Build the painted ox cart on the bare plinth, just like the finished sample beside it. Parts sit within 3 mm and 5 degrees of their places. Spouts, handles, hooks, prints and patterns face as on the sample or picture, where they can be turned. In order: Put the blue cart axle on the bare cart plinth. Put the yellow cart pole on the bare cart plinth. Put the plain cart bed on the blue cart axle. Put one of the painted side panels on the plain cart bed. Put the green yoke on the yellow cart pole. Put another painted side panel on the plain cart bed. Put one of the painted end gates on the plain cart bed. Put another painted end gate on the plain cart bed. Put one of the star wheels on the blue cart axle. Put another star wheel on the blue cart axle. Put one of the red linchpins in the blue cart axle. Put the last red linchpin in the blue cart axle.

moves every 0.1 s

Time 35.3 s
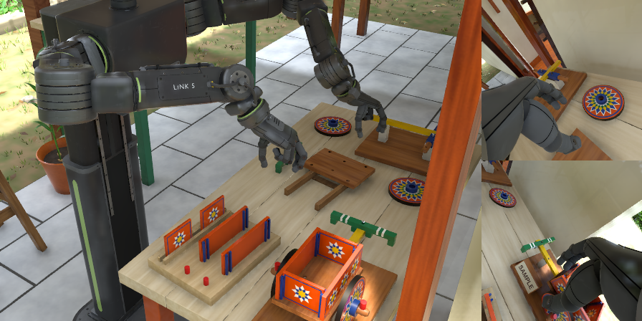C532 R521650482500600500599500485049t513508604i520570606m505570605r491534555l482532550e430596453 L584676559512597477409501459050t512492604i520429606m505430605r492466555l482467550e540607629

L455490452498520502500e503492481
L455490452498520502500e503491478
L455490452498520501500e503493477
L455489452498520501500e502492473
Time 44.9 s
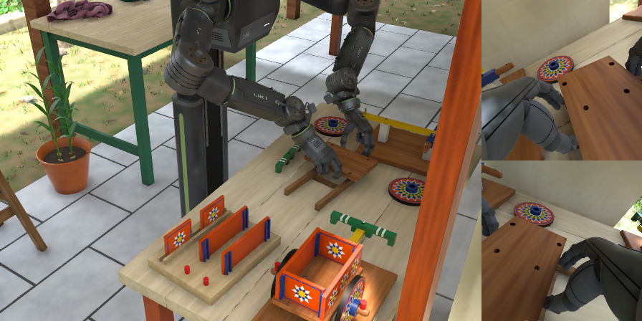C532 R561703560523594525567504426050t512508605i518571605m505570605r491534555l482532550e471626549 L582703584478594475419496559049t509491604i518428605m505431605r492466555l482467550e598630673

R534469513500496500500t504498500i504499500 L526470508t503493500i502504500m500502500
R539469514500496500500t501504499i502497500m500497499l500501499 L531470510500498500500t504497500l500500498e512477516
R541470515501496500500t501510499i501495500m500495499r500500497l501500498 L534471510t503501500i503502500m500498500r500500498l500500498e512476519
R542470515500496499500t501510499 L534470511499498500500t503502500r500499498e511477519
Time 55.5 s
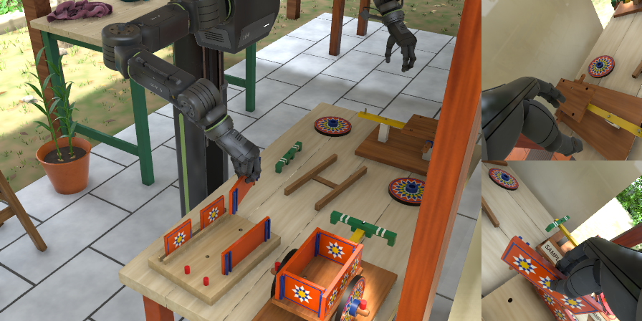C532 R504667501500600500594500466005t513531605i520548606m506548605r492534551l482534546e431617561 L615655623500600500449500586058t512496605i520426606m505426605r492466555l483467550e607594717

R540468526500478500500
R545480529500478500500
R549490532500478500500t500504499
R550497533501478500500e530492486
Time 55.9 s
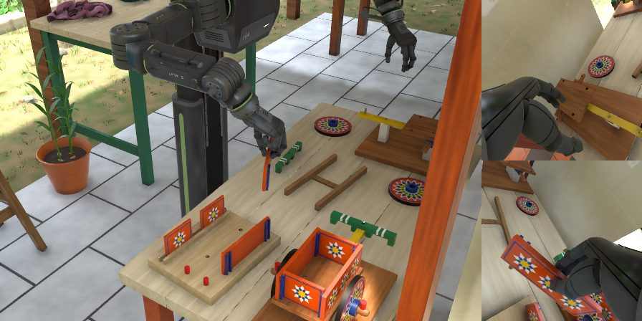C532 R519659510500600500600500490005t513531605i520548606m506548605r492534552l482533547e438616557 L615655623500600500449500586058t512496605i520426606m505426605r492466555l483467550e607594717

R549499533501479500500e532490486 Le500498500
R543500529500482499500
R534500523500486499500
R522500515500490499500
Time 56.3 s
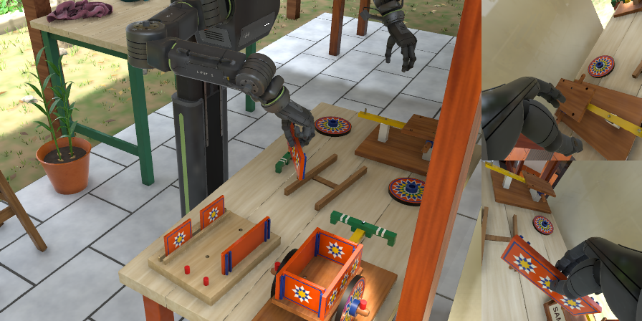C532 R534659519500600500599500512005t513530605i520548605m506548605r492534552l482533547e448613553 L616655623500600500449500586058t512496605i520426606m505426605r492466555l483467550e607594717

R511501509
R504501504
hold
hold
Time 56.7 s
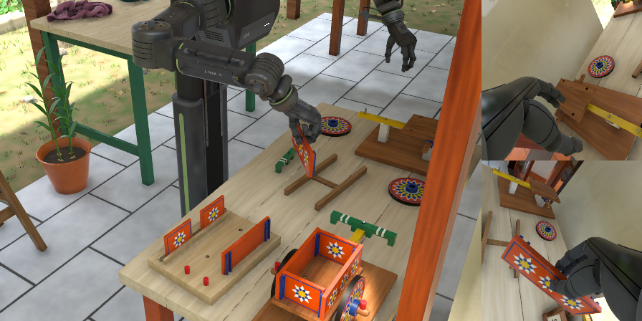C532 R537659521500600500599500517005t513530605i520548605m506548605r492534552l482533547e451612552 L615655623500600500449500586058t512496605i520426606m505426605r492466555l483467550e607594717

hold
B500501503
R499500501 B500501513
B500500528
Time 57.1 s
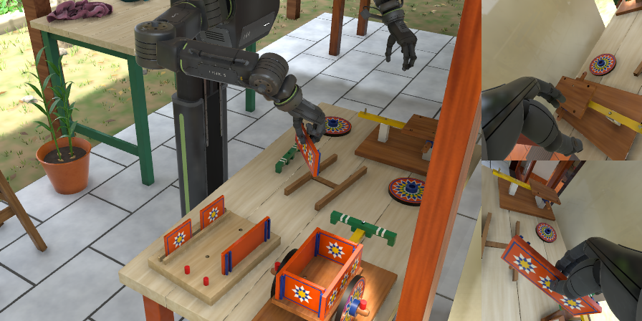C532 R541659523500600500598500519005t513530605i520548605m506548605r492534552l482533547e453612551 L617655627500600500447500585058t512496605i520426606m505426605r492466555l483467550e606594719

B500499542
B501500554
B501500563
B501500570
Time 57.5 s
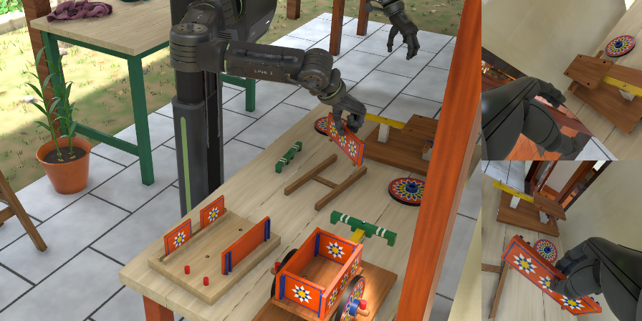C532 R567659533500600500593500536005t513530605i520548605m506548605r492534552l482533547e473612547 L624655649500600500433500574058t512496605i520426606m505426605r492466555l483467550e599594736

B500500573
B500500573
B500499570
B501499564
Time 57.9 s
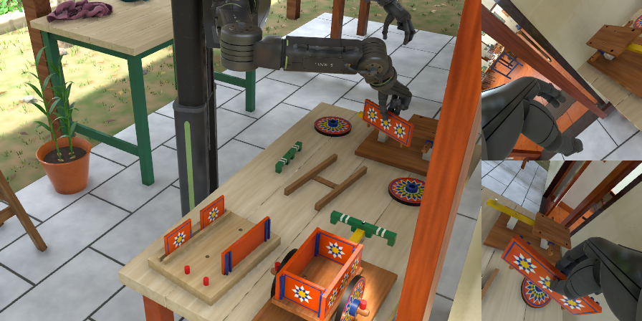C532 R596659553500600500584500555005t513530605i520548605m506548605r492534552l482533547e501612546 L627655678500600500419500558058t512496605i520426606m505426605r492466555l483467550e584594758

B501500555
B501500544
B500500531
B500500516
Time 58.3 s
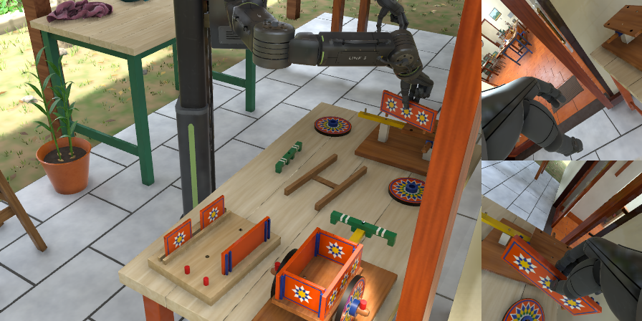C532 R611659567500600500577500564005t513530605i520548605m506548605r492534552l482533547e520612549 L627655695500600500413500548058t512496605i520426606m505426605r492466555l483467550e572594770

hold
hold
hold
hold
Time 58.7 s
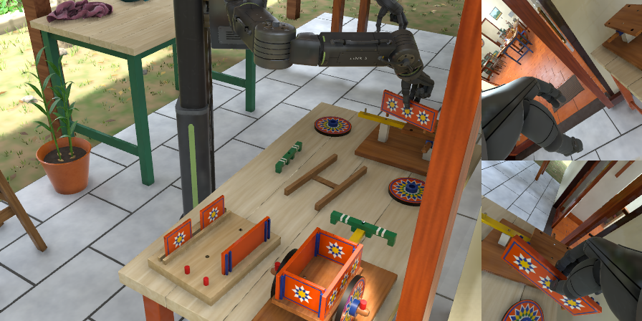C532 R611659567500600500576500564005t513530605i520548605m506548605r492534552l482533547e520612549 L627655694500600500412500548058t512496605i520426606m505426605r492466555l483467550e571594771

hold
hold
R500501501
R507503505500497500500
R516506511500494500500
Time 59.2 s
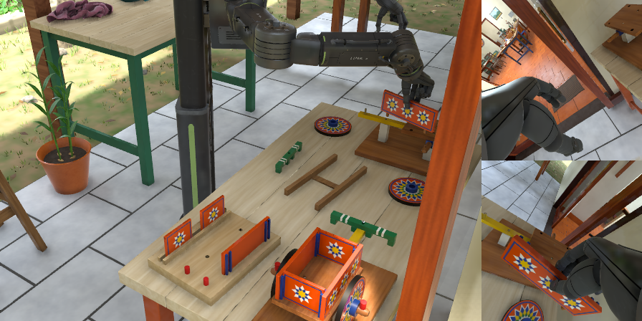C532 R611659567500600500576500565005t513530605i520548605m506548605r492534552l482533547e521612549 L626655694500600500412500548058t512496605i520426606m505426605r492466555l483467550e571594771

R528510518501490499500
R536513523501487499500
R542515527501485498500
R543517528501484498500
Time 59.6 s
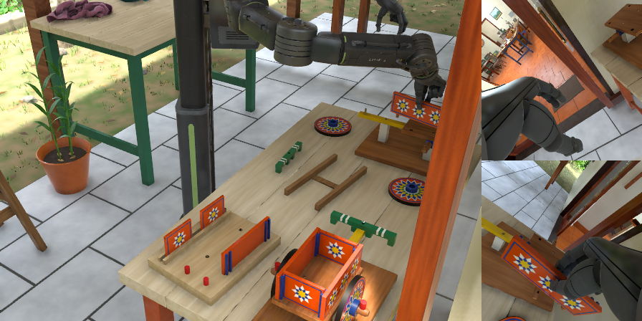C532 R622663574501600502567498575005t513530605i520548605m506548605r492534552l482533547e535613554 L627655694500600500412500548058t512496605i520426606m505426605r492466555l483467550e571594771

R539521526501485499500
R533524522501488499500
R522525515501492499500
R512523509500496499500
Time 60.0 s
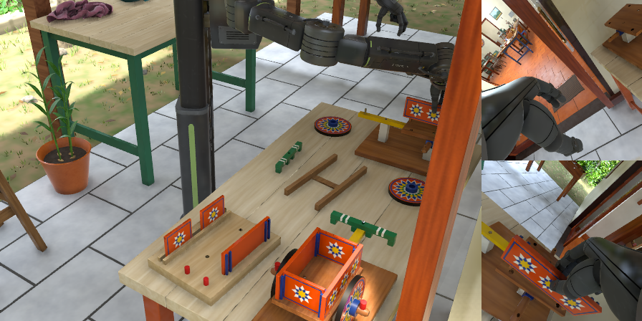C532 R634670581501600503555497584005t513530605i520548605m506548605r492534552l482533547e551617563 L627655695500600500412500548058t512496605i520426606m505426605r492466555l483467550e571594771

R504515504
R500508501
Re503497501
hold
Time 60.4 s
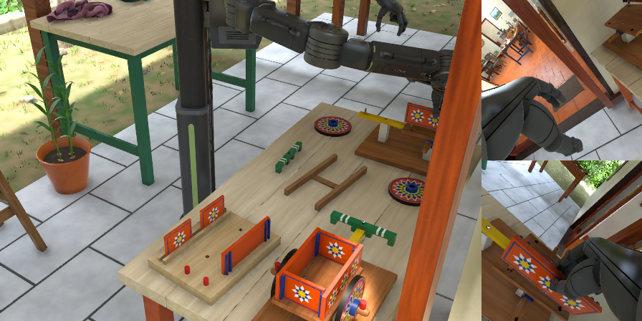C532 R635674582501600503553497585005t513530605i520548605m506548605r492534552l482533547e552619565 L626655695500600500412500548058t512496605i520426606m505426605r492466555l483467550e571594771

hold
hold
hold
R499501500
R499503500500499499500
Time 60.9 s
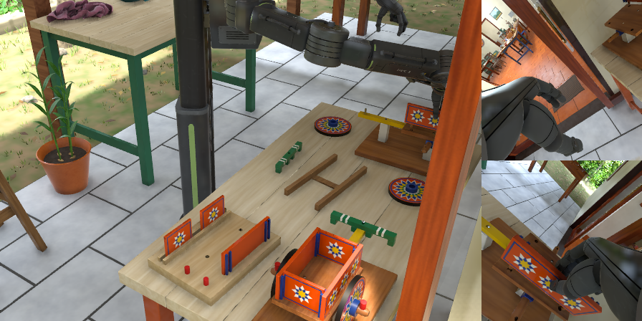C532 R636674582501600503553497584005t513530605i520548605m506548605r492534552l482533547e553618565 L627655695500600500412500548058t512496605i520426606m505426605r492466555l483467550e571594771

R500505500
R500506500
R499506500500499500500
R499506501
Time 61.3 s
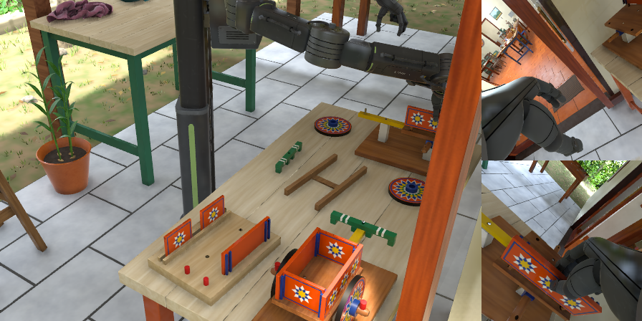C532 R636676582502600503552496585005t513530605i520548605m506548605r492534552l482533547e553619565 L627655695500600500412500548058t512496605i520426606m505426605r492466555l483467550e571594771

R499506501
R499507501
R499507500
R499506500
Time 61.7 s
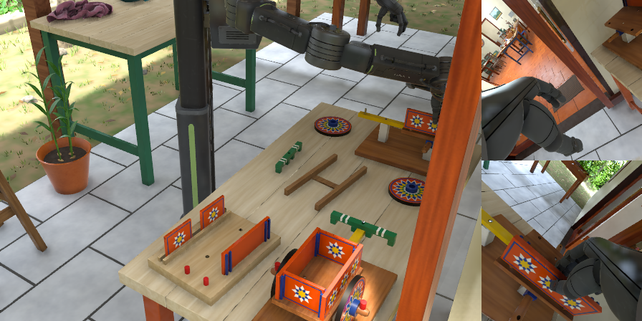C532 R636678582502600503552496585005t513530605i520548605m506548605r492534552l482533547e553620566 L627655695500600500412500548058t512496605i520426606m505426605r492466555l483467550e571594771

R499505500
hold
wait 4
R498501499
hold
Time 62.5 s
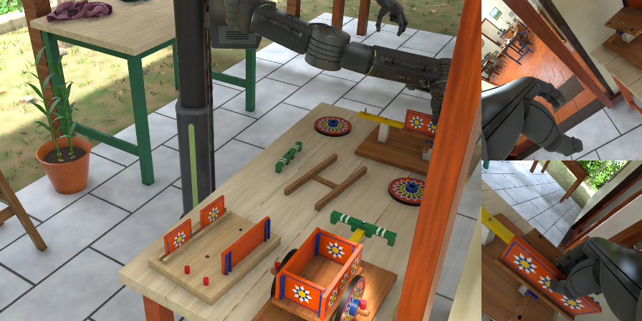C532 R636679582502600503552496585005t513531605i520548605m506548605r492534552l482533547e554621566 L627655695500600500412500548058t512496605i520426606m505426605r492466555l483467550e571594771

hold
hold
hold
Rt500502500i500499500m500499500 L493505511500497500500t500496500i500504500m500506501
R499500500t500499500i500499500m500499500 L486509523500495500500t500490500i500509500m500511501
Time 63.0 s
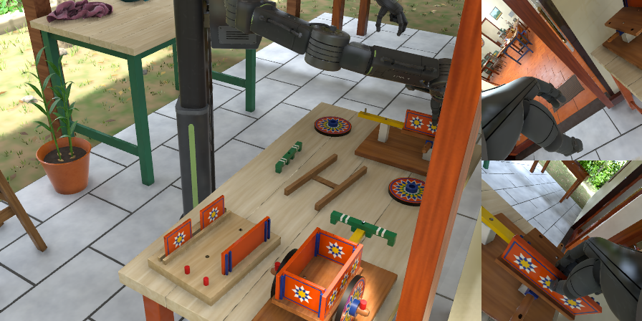C532 R636679581502600503552496585005t513531605i520548606m506548605r492534552l482533547e553621566 L626655695500600500412500548056t512495605i520426606m505427605r492466555l483467550e571594772

Ri500501500m500501500 L478515538500491500500t500489500i500510500m500512500
R499497501t500498500i500502500m500502500 L473519549500489500500t500490500i500511500m500511500
R499488501t500498500i500503500m500503500 L469522555500488500500t500491500i500505500
R499479503500501500500t500497500i500503500m500503500 L467522558500487500500t500497500i500506500m500504500e458518542
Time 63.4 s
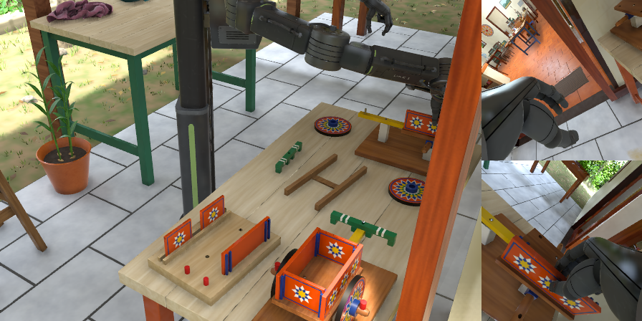C532 R636678581502600503552496585009t513528605i520550606m506550606r492534552l482533547e553620566 L619660710500600500407500537032t512484605i520438606m505440606r492466555l483467550e562598784

R497471512500503500500t500494500i500505500m500505500r500500501l500500501 L466523558500487500500t500496500
R494470524500507500500t500495500r500500502 L466523558500486500500t500497499i500504499m500502499
R491473539499512500500l500499502 L467523558500486501500t501492498i500505498m500504498r500500499l500500499
R488479553499516500500t500499500l500499502e484478489 L467523558501486501500t500499500i500501500m500500499r500500501l500500501
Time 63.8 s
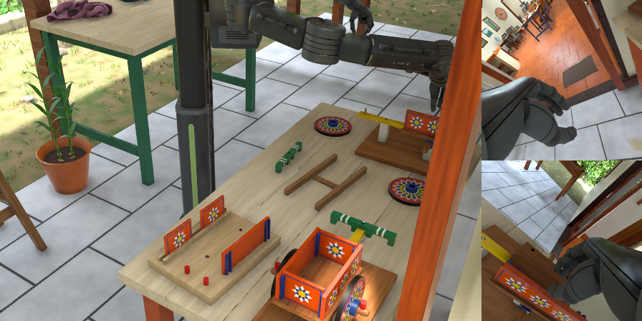C532 R635669588502600502558497582019t513523605i520555606m506555606r492534553l482533548e550615562 L608668729501600499403501522023t513479604i520443605m505443605r492466555l482467550e546606797

R486483561500518500500r500500502l500500501e491477494 L467523559501487501500m500499500
R485485565501518501500l500500501e495474499 L467523558501487501500i500498501l500500501
R485485566501519501500 L467523558500487500500m500499501
R485485566500519501500 L467523558500486500500e431524509
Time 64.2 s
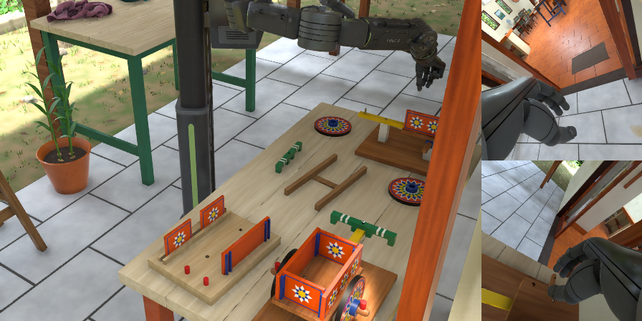C532 R631663608501600501573498568019t513523605i520555606m506555606r492534555l482533550e548607562 L598675749500600499400500507024t512479605i520442605m505442605r492466556l482467550e524617805

R485486566500519501500 L467523558501486500500e431520503
R485486565500519501500 L466523559501486500500e434514497
R486487563500519501500 L466523559501486500500e437511493
R487487558500518500500 L467523558501487500500e442508490
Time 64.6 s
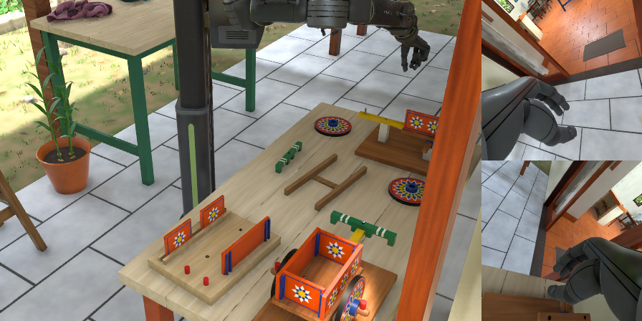C532 R626658630500600500586500550019t513523605i520555606m506555606r492534555l482533550e553596568 L587683768500600499400500491025t512479605i520442605m505442605r492466556l482467550e501622805

R490489548500515500500 L468522557501487501500e450507488
R492492536501512500500 L470521553501488501500
R495496521 L474518544500489500500
R497498510 L480513533500492500500
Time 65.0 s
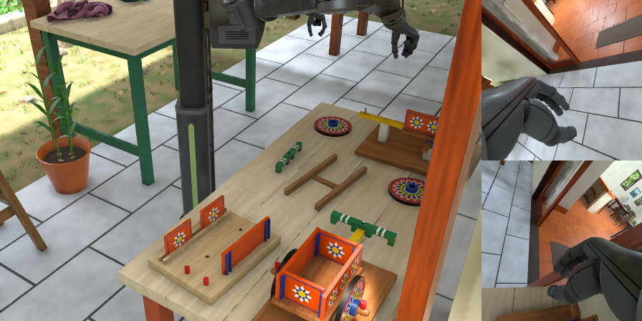C532 R624655644500600500593500537019t513523605i520555606m506555606r492534555l482533550e559591576 L577689786500600499403500478025t512479605i520442605m505442605r492466556l482467550e485624802

L488508519
L494504508501498500500
R500501500500500500500
L499501500
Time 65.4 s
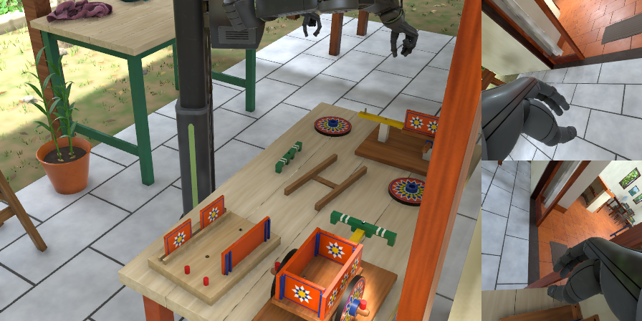C532 R623655645500600500593500536019t513523605i520555606m506555606r492534555l482533550e559591577 L574691791500600500404500473025t512479605i520442605m505442605r492466556l482467550e482624800

hold
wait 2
R499500499
L500501498
hold
